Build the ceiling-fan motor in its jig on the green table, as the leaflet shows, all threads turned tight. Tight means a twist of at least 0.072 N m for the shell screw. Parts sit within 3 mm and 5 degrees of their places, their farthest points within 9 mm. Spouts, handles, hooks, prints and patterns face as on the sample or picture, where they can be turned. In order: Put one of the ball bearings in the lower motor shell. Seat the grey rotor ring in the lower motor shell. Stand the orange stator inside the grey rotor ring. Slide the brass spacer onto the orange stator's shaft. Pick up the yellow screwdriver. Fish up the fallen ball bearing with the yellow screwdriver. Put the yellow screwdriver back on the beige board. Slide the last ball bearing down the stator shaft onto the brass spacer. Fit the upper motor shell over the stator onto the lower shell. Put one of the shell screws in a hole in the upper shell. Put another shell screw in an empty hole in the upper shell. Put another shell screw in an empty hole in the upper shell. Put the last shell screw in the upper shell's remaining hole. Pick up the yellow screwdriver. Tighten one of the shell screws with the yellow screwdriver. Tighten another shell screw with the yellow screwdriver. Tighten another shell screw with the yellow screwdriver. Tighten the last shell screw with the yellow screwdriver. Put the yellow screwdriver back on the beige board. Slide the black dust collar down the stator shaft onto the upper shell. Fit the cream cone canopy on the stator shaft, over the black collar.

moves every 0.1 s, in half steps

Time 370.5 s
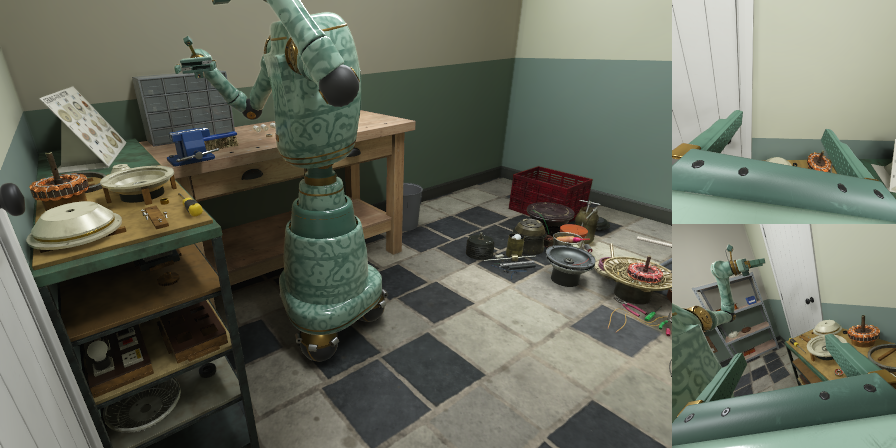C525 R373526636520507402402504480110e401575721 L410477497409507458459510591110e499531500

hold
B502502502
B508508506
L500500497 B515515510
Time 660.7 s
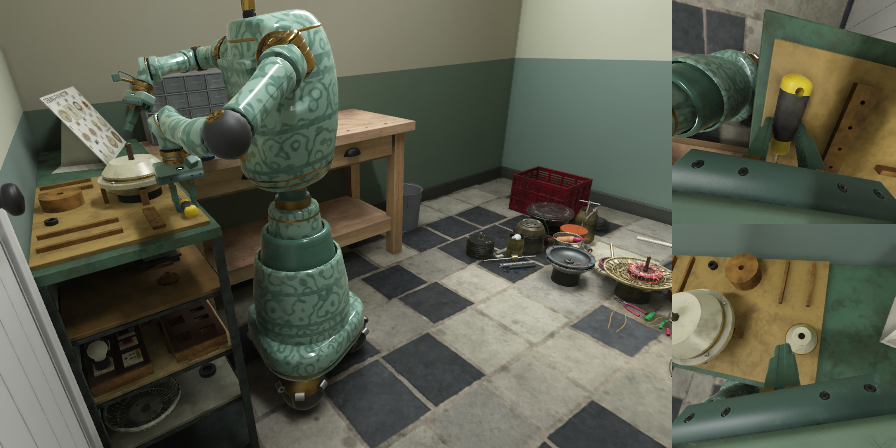C525 R325569590467582453418500558000e364520685 L396605502501600499414500448031e444546449

Re502516499
R502498499500498500500
Re503520500
hold
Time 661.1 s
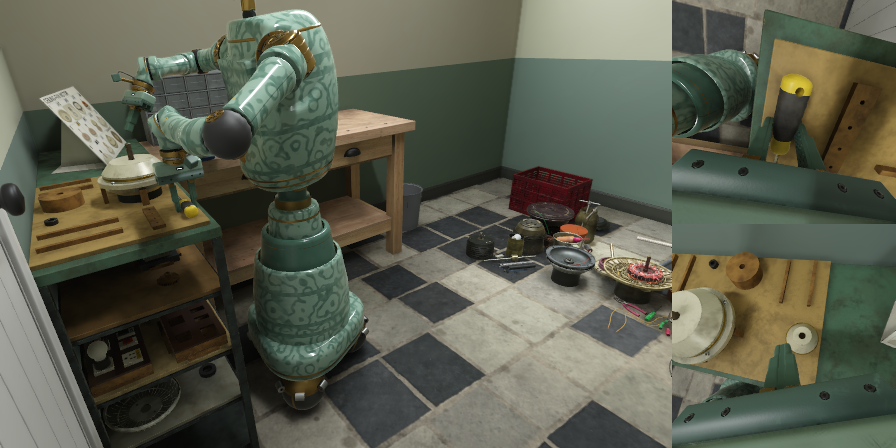C525 R325569590468582453418501557000e364523685 L396605502501600499414500448031e444546449

Re503528497
R499498498e503542495
Re503540495
hold
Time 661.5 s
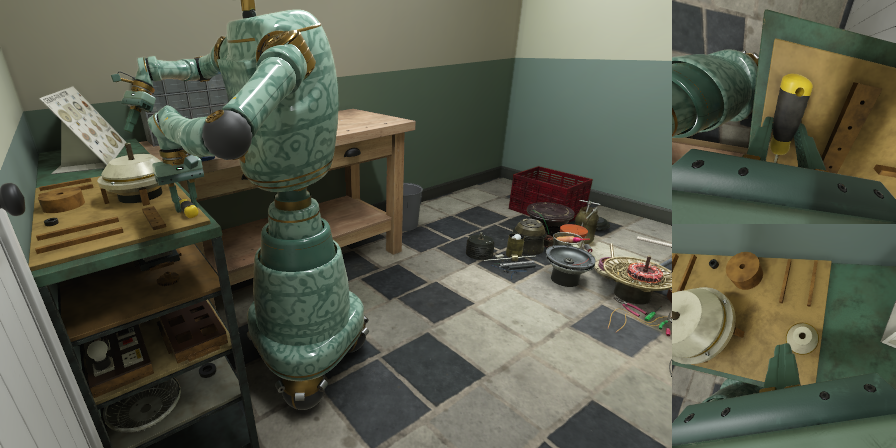C525 R325569590468582453418501557000e365530684 L396605502501600499415500448031e444546449

hold
R502498499500500500540 L501498502
R504494489500502497540 L501492502
R505486475499506496540 L500484500
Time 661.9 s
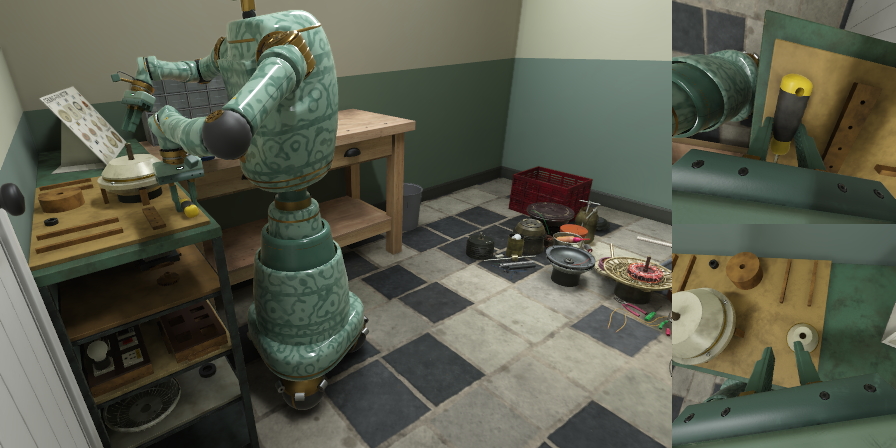C525 R325569589468582453418501558040e364533683 L396605503501600499414500448031e444545449

R507476454498512489516 L500470500
R513468433498516480500 L501458502
R517464419499524472500 L502448499
R521464412498528464500 L502444499
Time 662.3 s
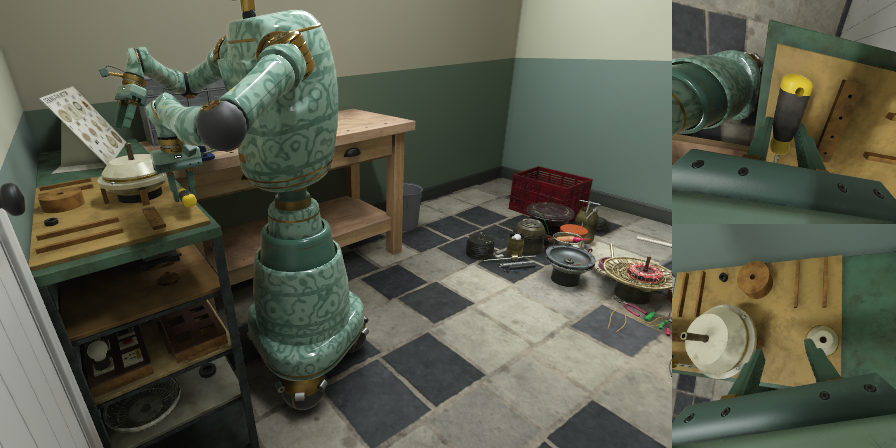C525 R328563575475586456427513567056e351543666 L396596502501600499414500448031e442540448

R524464409497532460500 L496444498
R526466408498534459500 L490444498497504500500
R527466407498534459500 L478448496493512501500
R532464406496534459500 L468454494488522505500
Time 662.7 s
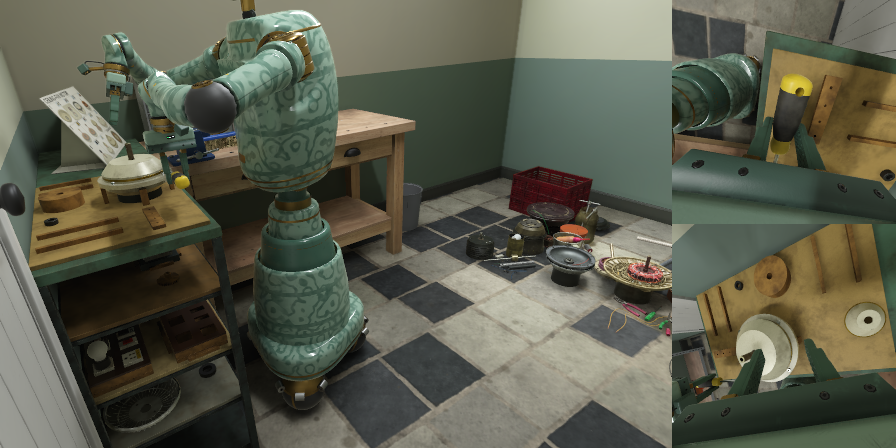C525 R333556555492591460452532582056e338538642 L393585502500600497413499452031e438531447

R535464403496536456500 L461462492483536507500
R536462399496538453500 L460468490474546510500e460484519
R538462395495538451500 L457470490470550511500
R541462395495540451500 L455472491468554512500
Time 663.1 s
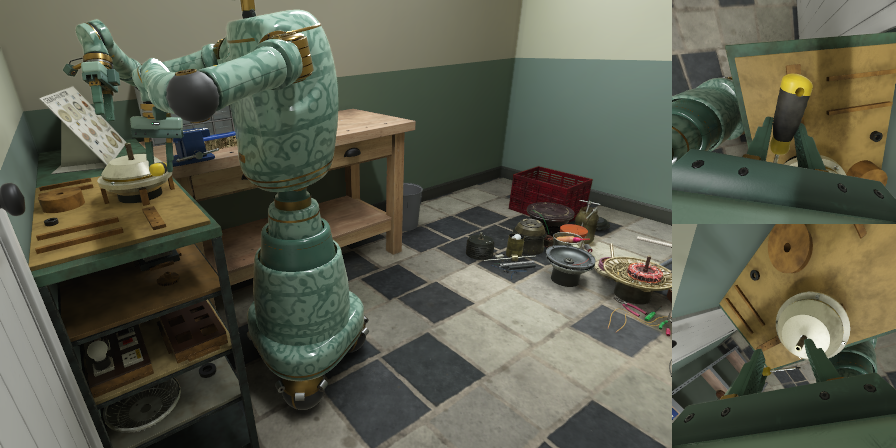C525 R341548533512590458489543590056e334531621 L384577499491598480402487483031e430527450

R541462395495540451500e506490413 L458474492468556512500
R539466399494536457500 L459476493468556512500
R536472413494528466500 L459478493471554512500
R529480430495520476500 L459478493471554512500
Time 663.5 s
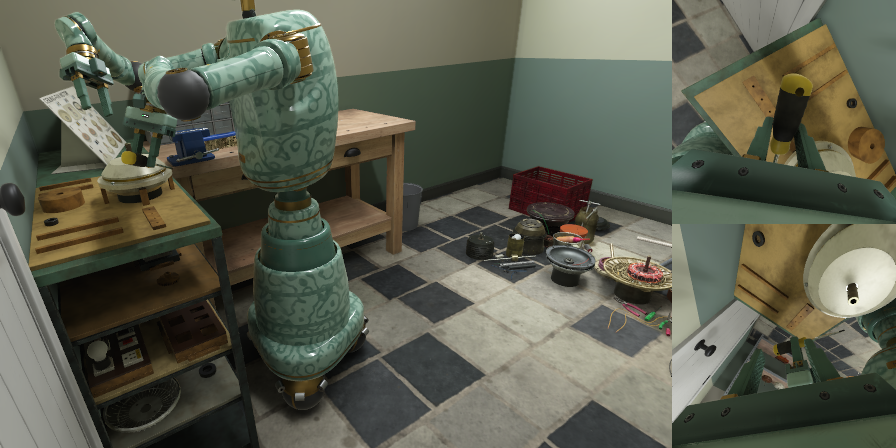C525 R350541512528583452525541587056e336528604 L375572497471590466406480528031e426527453

R520486453497512487500 L462478493468554512500e508538501
R512494474 L464480492468556512500
R504498489 L467482492470554511500
L468482491468554512500
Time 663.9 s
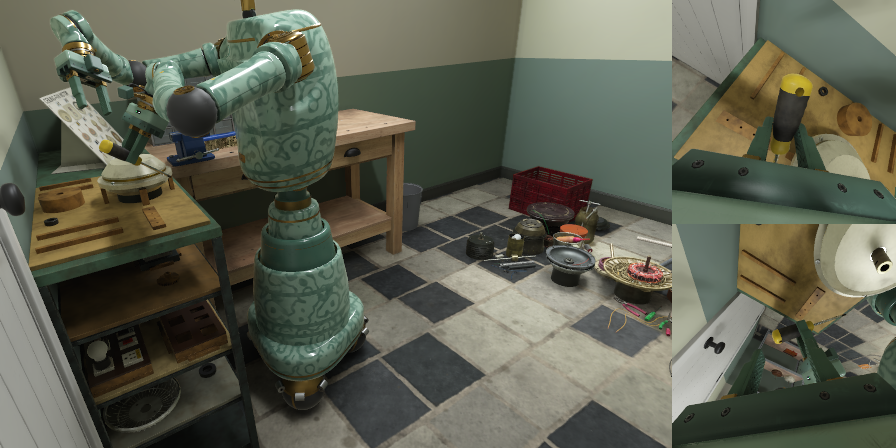C525 R353539505531581450532540586056e337527598 L367568496450578463428485567031e429536453

R498498501499500498500 L471482491469556514500
L474482491469556514500
L476484491468556512500
L479484492468556512500e556484470
